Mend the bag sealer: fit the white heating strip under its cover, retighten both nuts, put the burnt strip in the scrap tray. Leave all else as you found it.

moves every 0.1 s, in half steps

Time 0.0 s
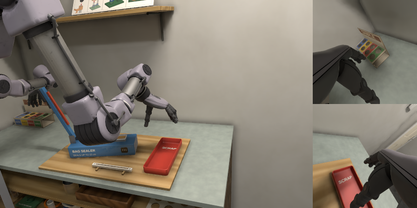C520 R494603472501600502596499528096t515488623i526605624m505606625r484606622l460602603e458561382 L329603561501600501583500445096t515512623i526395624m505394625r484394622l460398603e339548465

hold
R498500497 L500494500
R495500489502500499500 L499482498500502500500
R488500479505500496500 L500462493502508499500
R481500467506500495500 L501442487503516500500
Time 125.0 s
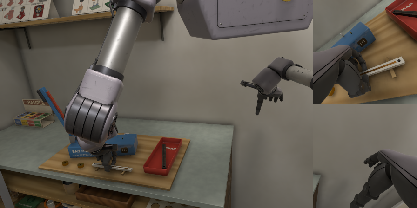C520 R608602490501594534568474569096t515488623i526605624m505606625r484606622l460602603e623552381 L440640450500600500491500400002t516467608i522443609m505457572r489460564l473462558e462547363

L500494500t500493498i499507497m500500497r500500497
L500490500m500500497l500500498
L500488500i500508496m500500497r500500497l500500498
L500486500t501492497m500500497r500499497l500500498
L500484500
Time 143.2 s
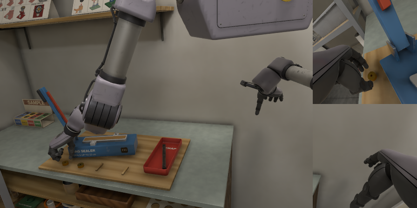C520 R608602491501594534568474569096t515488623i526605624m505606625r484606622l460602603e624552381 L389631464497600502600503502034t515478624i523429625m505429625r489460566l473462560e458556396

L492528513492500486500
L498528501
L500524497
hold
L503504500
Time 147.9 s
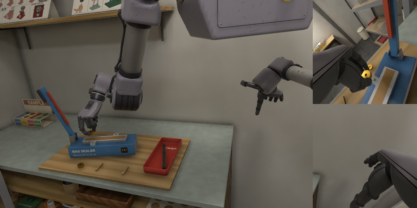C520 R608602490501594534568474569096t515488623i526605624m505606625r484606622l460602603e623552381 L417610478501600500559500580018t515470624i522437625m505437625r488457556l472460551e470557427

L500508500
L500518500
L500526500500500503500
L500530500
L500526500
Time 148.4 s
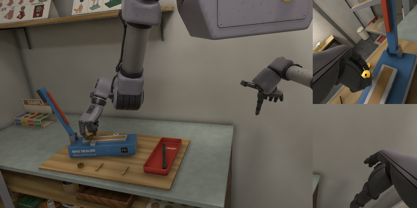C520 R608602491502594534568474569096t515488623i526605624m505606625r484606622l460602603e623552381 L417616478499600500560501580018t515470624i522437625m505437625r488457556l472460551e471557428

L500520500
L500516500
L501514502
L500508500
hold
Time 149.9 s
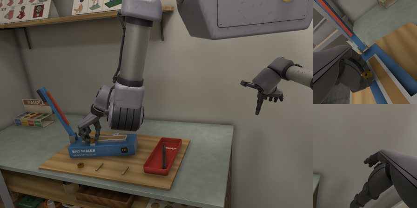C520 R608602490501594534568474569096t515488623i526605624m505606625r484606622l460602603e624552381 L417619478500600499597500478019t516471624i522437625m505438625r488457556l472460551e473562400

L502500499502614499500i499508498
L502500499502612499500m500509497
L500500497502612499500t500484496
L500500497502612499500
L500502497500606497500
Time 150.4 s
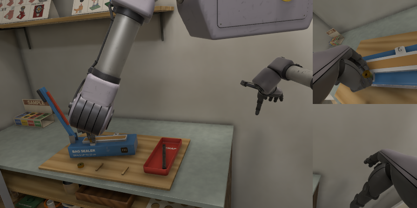C520 R608602490501594534568474569096t515488623i526605624m505606625r484606622l460602603e624552381 L417619478499600499535500406019t516471624i522437625m505437626r488457556l472460551e456552382

L500502497500600497500
L498502497500598497500
L498502497498600497500
L498502497498602497500
L498500497499606496500
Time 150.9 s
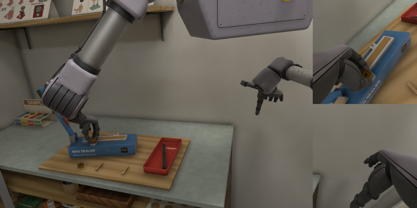C520 R608602491501594534568474569096t515488623i526605624m505606625r484606622l460602603e624552381 L417619478499600500450499413019t516471624i522437625m505438626r488457556l472460551e439542389

L498500497500610497500
L499500498499604498500
L499500498498582497500t499485495
L499500498496558498500
L499500498496530498500
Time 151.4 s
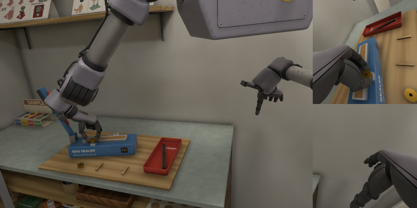C520 R608602491502594534568474569096t515488623i526605624m505606625r484606622l460602603e623552381 L417619478500600501406500467019t516471624i522436625m505437626r488457556l472460551e440543413

hold
hold
L499498498500494500500t500487497i500507498m500508497
L497498500500486500500t500495499i500503499m500503499
L497500500498468501500t501500500i500499500m500500499
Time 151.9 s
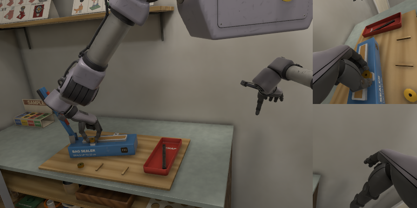C520 R608602490502594534568474569096t515488623i526605624m505606625r484606622l460602603e624552381 L417619478500600500407500463020t515471624i522436625m505436626r488457556l472460551e440543413

L498500501498448501500t501501500m500500499
L500500500500420500500t500501500m500500499
L499500498500400500500t500501500i500499500m500499500
L500500497500392500500t500502500i500499500m500498501
L502500499503394500500t500505500i500496500m500494500r500501502l500501502
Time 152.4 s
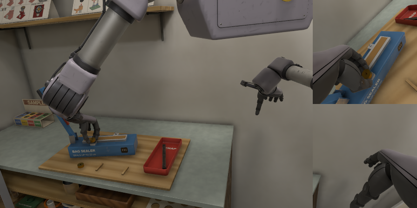C520 R608602490501594534568474569096t515488623i526605624m505606625r484606622l460602603e624552381 L417619478500600498459498409026t515474624i522432626m505433626r488457556l472460551e438542392

L503500500503398500500t500504500i500496500m500494500r500502506l500501504
L504498502503400500500i500496499m500496499r500503507l500501504
L505498504503402500500i500499500m500500499r500502506l500501505
L502500503503398500500m500501500r500501504l500501504
L502500503501396502500i500501500m500501500r500500503l500501503
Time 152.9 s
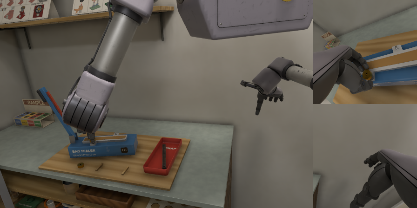C520 R608602490502594534568474569096t515488623i526605624m505606625r484606622l460602603e623552381 L417619478501600499544499410033t515477624i523429626m505429625r489460564l473462558e453550381

L501500504501390502500l500500502
L501500504501388502500l500500501
L500500503500384503500
L500500503498384501500
L500500503498384501500
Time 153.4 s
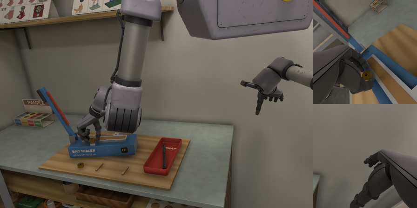C520 R608602491502594534568474569096t515488623i526605624m505606625r484606622l460602603e623552381 L417619478501600500599499485032t515477624i523429625m505430625r489460566l473462559e471561396

L498500501498386501500
L500500500498384501500
L501500502498386501500
L498498501498384501500
L498498501497386500500
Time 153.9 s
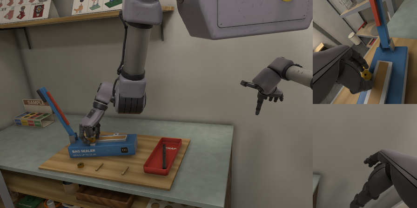C520 R608602491502594534568474569096t515488623i526605624m505606625r484606622l460602603e623552381 L417619479500600501566499575032t515477624i523429625m505430625r489460566l473462559e473559423

L499498498497386500500
L500498500497394500500
L500496500497414500500
L502496499499442498500
L503498498499470498500
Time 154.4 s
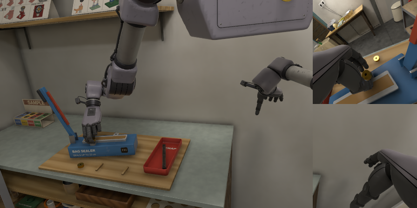C520 R608602491501594534568474569096t515488623i526605624m505606625r484606622l460602603e624552381 L417619478500600500499500600032t515477624i523429625m505430625r489460566l473462559e464549442

hold
L500500500
hold
Lt500497500i500502500m500503500
Lt500495500i500505500m500505500
L500502500500502500500t500495500m500505500
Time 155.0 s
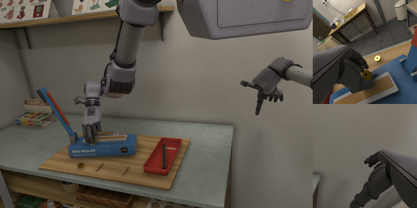C520 R608602491501594534568474569096t515488623i526605624m505606625r484606622l460602603e623552381 L417619478500600500498500600028t515474624i522432625m505432625r489460566l473462559e464548442

L500502500500504500500t500495500i500505500m500505500
L500500500500506500500t500496500i500505500m500501500
L501500502500510500500t500501500i500505500m500499500
L501500502500516500500t500496499i500502499m500503499
L501500502500528500500t500490497i500504498m500506498r500500498l500500498
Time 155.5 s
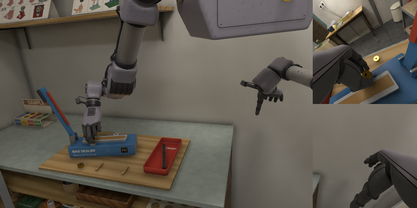C520 R608602490501594534568474569096t515488623i526605624m505606625r484606622l460602603e623552381 L417619478500600500505500600022t515472625i522436626m505434625r489460566l473462559e465549441

L501500502500542500500t501487497i500505498m500507498r500500497
L501500502501560502500r500500497l500500497
L500500500501578502500t500489497i499506499r500500497
L500502500500594500500r500500497l500500498
L500502500500606500500t500488496i499507498m500507497r500500497l500500498
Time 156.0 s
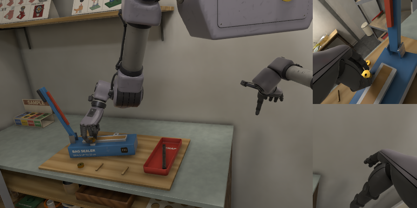C520 R608602491502594534568474569096t515488623i526605624m505606625r484606622l460602603e623552381 L417619479500600500558500581020t515470624i522436625m505435625r489460561l473462556e471557429

L502502499500614500500t501486496i499508498m500508497r500499497l500500498
L502500499502614499500t502484495m500509497r500499497l500499498
L502500499502614499500l500499498
L500502500503612500500i499508497m500508497r500499498l500499498
L500502500503614500500t501484495l500499498
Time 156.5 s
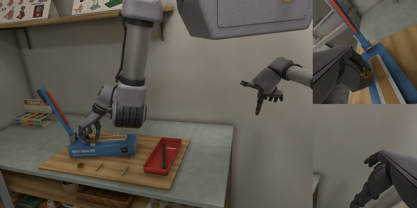C520 R608602490501594534568474569096t515488623i526605624m505606625r484606622l460602603e624552381 L417619479500600499600500495019t516470624i522437625m505436625r488459557l473461552e473562402

L500500497502616499500
L500500497502616499500
L499502498502612499500
L499500498502610499500
L499500498500606497500
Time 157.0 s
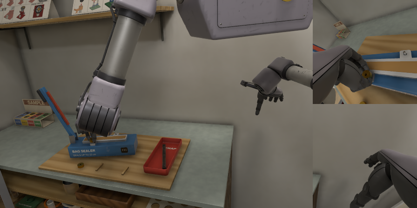C520 R608602490501594534568474569096t515488623i526605624m505606625r484606622l460602603e624552381 L418619478499600499549500413019t516470624i522436625m505436625r488458556l472461551e457553382

L496500498500602497500
L496502498500598497500
L496502498500598497500
L496500498499596496500
L497500500498602497500
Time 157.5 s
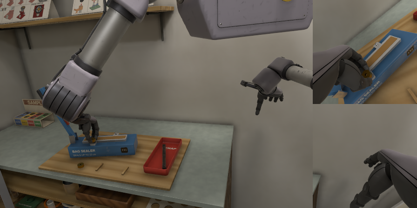C520 R608602491501594534568474569096t515488623i526605624m505606625r484606622l460602603e624552381 L417619478499600500465499406019t516470624i522436625m505436625r488458556l472461551e440543388

L497500500500606497500
L497500500500600497500
L498498501499578496500t499484495r500499500l500499500
L498498501498552497500
L500498500499524498500
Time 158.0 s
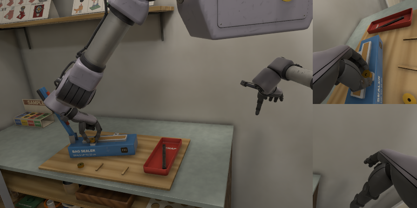C520 R608602491502594534568474569096t515488623i526605624m505606625r484606622l460602603e623552381 L417619478500600501411500455019t516470624i522436625m505436625r488457556l472460551e439543409

hold
hold
Lt500490497i500506499m500506498
hold
Lt500492498i500504499m500504499
L498500501499494498500t500497499i500501499m500501499
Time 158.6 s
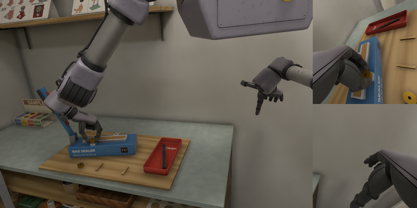C520 R608602490501594534568474569096t515488623i526605624m505606625r484606622l460602603e623552381 L417619478500600500409500458020t515471624i522436625m505436625r488457556l472460551e439543410

L498500501500486500500t500499500i500499500m500499500
L498500501500468500500t500500499
L500500500498448501500t500501500i500499500m500499500
L500502500500424500500m500499500
L499502498500404500500t500502500i500498499m500497500
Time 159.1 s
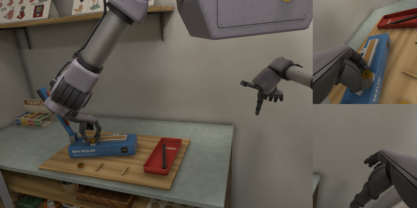C520 R608602491501594534568474569096t515488623i526605624m505606625r484606622l460602603e624552381 L417619478500600499430499428024t515473624i522433625m505434625r488457556l472460551e438543399

L500502497500398500500t500503500i500496500m500496500
L503500500501398502500i500496500
L504498502503400500500
L504500502503402500500t500501500i500500499r500502504l500502503
L501500502501398502500t500501500i500501500r500501505l501502505
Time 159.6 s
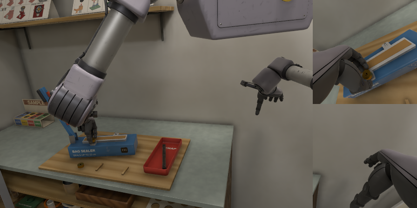C520 R608602490501594534568474569096t515488623i526605624m505606625r484606622l460602603e624552381 L417619478501600499510499401031t515475624i523429625m505430625r488458557l472460552e447547382

L502500503500392503500r500501505l501502506
L501500502500390503500r500501505l500501505
L500502503500388503500r500501505
L498502501500392503500l500500502
L500502503500388503500
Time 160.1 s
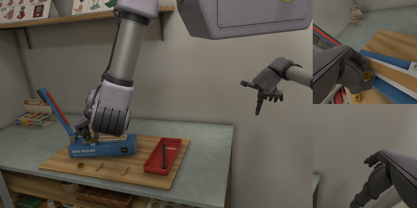C520 R608602490502594534568474569096t515488623i526605624m505606625r484606622l460602603e623552381 L417619478501600501586499450031t515476624i523430625m505430625r489460565l473462559e467559389

L500500503497388502500
L500500503497392502500
L498500501498390501500
L499500498497390500500
L500498500497390500500
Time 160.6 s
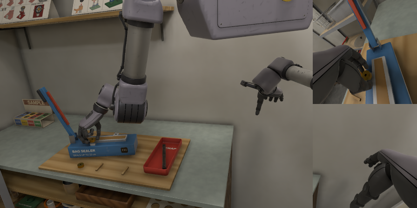C520 R608602490502594534568474569096t515488623i526605624m505606625r484606622l460602603e623552381 L417619478500600502591499542031t515476624i523430625m505430625r489459566l473462559e474561414

L501498502497390500500
L502500499496388498500
L499498498496390498500
L500496500496404498500
L502496499496424498500
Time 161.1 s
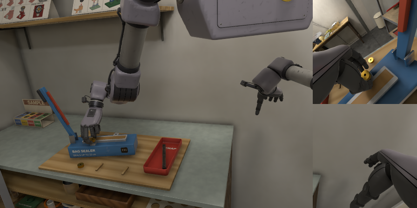C520 R608602491501594534568474569096t515488623i526605624m505606625r484606622l460602603e624552381 L416619479499600501520499598031t515476624i523430625m505430625r489459566l473462559e467552438

L502498499499452498500
hold
L502500499499496498500
hold
hold
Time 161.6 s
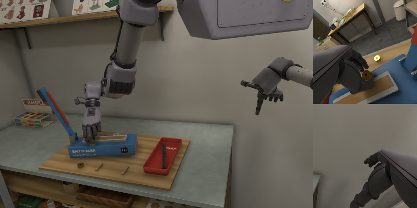C520 R608602491501594534568474569096t515488623i526605624m505606625r484606622l460602603e624552381 L417619478500600500499500600031t515476624i523430625m505430625r489459566l473462559e464548442

Lt500501500
Lt500497500i500503500m500504500
L500500500500502500500t500496500i500504500m500505500
L500500500500504500500i500504500m500505500
L500500500500506500500t500497500i500504500m500505500
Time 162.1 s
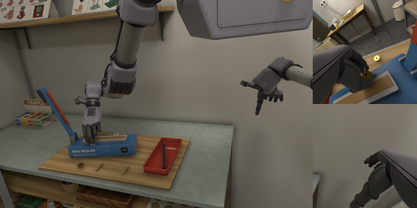C520 R608602490501594534568474569096t515488623i526605624m505606625r484606622l460602603e623552381 L417619478500600500501500600023t515473624i522434625m505435626r489459566l473462559e464548442

L500500500500508500500t500497500i500504500m500501500
L500500500500514500500t500500501i500504500
L501500502500524500500t500498500i500501500m500503499
L501502502500536500500t501491498i500504499m500507498r500500498l500500498
L501500502501554502500t501488496i500505498m500507497r500500497
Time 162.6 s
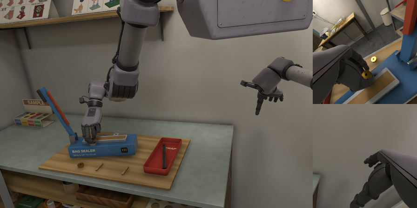C520 R608602490502594534568474569096t515488623i526605624m505606625r484606622l460602603e623552381 L417619478500600500522500598020t515471624i522436626m505436625r489459565l473462558e466551439

L501500502501570502500i500506498r500500497l500500497
L501502502500592500500t501488496i500507498m500508497r500500497
L498500501500604500500t501487496r500500497l500500498
L500500500500612500500t501486496r500500497l500500498
L500500500501614502500i499507498m500508497r500499497l500500498
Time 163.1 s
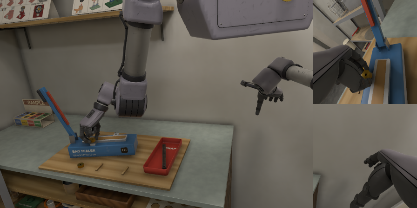C520 R608602490502594534568474569096t515488623i526605624m505606625r484606622l460602603e624552381 L417619478500600499588500548019t515471624i522436625m505436625r489459560l473462555e474560420

L500500500503612500500r500499497l500499498
L502500499502612499500t501485496l500499498
L502500499500610500500r500499498l500499498
L502500499500614500500
L499500498502610499500
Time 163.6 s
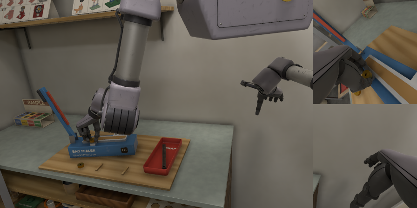C520 R608602490501594534568474569096t515488623i526605624m505606625r484606622l460602603e624552381 L418619478499600499588500453019t515470624i522436625m505436625r488458556l473461552e470561393

L499500498500610497500r500499499l500499499
L499500498500612497500
L499502498500608497500
L498500497500604497500
L498502497500600497500
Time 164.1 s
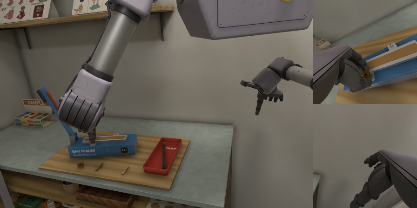C520 R608602491501594534568474569096t515488623i526605624m505606625r484606622l460602603e624552381 L418619478499600499513500401019t515470624i522436625m505436625r488457556l472460551e450549381

L498502497500598497500
L496502498498598497500
L496500498498600497500
L497500500499606496500
L497500500499602496500
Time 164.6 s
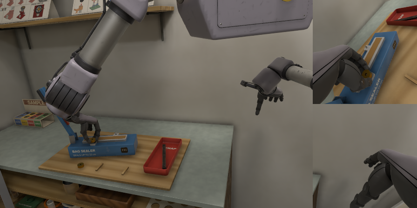C520 R608602490502594534568474569096t515488623i526605624m505606625r484606622l460602603e623552381 L417620478499600501431500428019t516470624i522436625m505437625r488457556l472460551e438543395

L499498498499584496500
L500498500498556497500t499486496i499508498
L500500500499528498500
hold
hold
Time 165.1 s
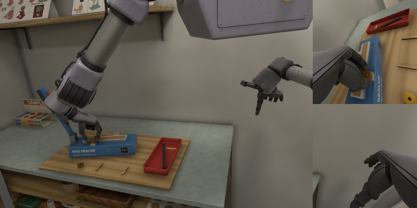C520 R608602490502594534568474569096t515488623i526605624m505606625r484606622l460602603e623552381 L417619478500600501411500455019t515470624i522436625m505436625r488457556l472460551e439543409

L500498500497500500500t500488496i500507498m500507498
Lt500490497i500506498m500505498
Lt500491497i500505498
L498500501500498500500t500494499i500503499m500503499
L497500500500492500500t500499500i500501500m500501500
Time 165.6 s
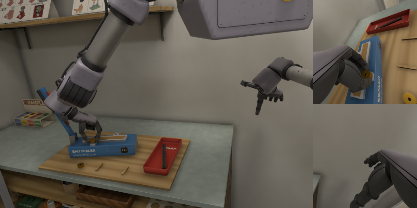C520 R608602490502594534568474569096t515488623i526605624m505606625r484606622l460602603e623552381 L417619478500600500411500454020t515471624i522436625m505436625r488457556l472460551e439544410

L497500500500480500500t500500501i500499500m500499500
L497500500500462500500t500501500
L499500498500442500500i500499500m500499500
L500500497500418500500t500501499m500499500
L500502500500402500500t500504500i500497500m500496500
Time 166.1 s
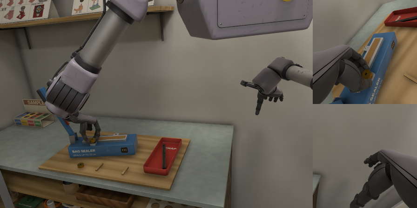C520 R608602491501594534568474569096t515488623i526605624m505606625r484606622l460602603e624552381 L417619478500600499442499418025t514473624i522433625m505433626r488457556l472460551e438543397

L502502499500396500500i500496500m500495499r500502504l500501503
L503500500503398500500i500496500r500501505l501502505
L504498502503404500500i500498500m500499500r500501505l501502506
L504500502503402500500t501501500i500500499r500501505l500501505
L502502503501398502500i500501500r500501505
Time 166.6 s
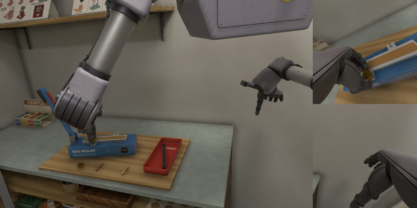C520 R608602490502594534568474569096t515488623i526605624m505606625r484606622l460602603e623552381 L417619478501600500526499403032t515476624i523429625m505430625r489459563l473463558e448548381

L501502502500396503500r500501504
L501500502500392503500
L500500503500392503500
L500500503500392503500
L500500503500392503500
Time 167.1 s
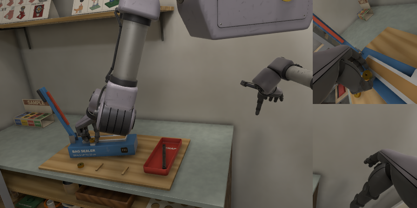C520 R608602490502594534568474569096t515488623i526605624m505606625r484606622l460602603e623552381 L417619478501600501593500463032t515477624i523430625m505430625r489460566l473462559e468560391

L501500502498392501500
L501502502498390501500
L500500503497392500500
L498500501497390500500
L498498501497392500500
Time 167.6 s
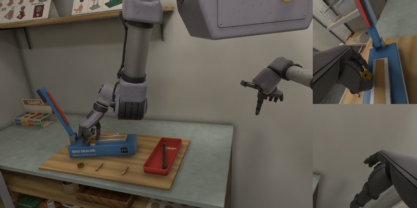C520 R608602491502594534568474569096t515488623i526605624m505606625r484606622l460602603e623552381 L417620478500600502584499554032t515477624i523430625m505430625r489460566l473462559e474561416

L502500499497392500500
L502498499497392500500
L500498500497396500500
L500498500496412498500
L500498500496434498500
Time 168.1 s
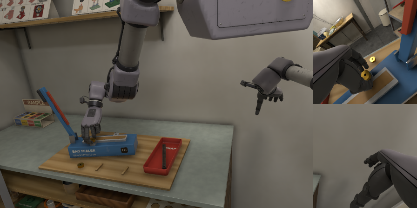C520 R608602491501594534568474569096t515488623i526605624m505606625r484606622l460602603e623552381 L416620478500600501514500599032t515477624i523430625m505430625r489460566l473462559e467551438

L502498499499462498500
L502498499499484498500
hold
hold
L500500500500502500500t500499500i500502500m500501500
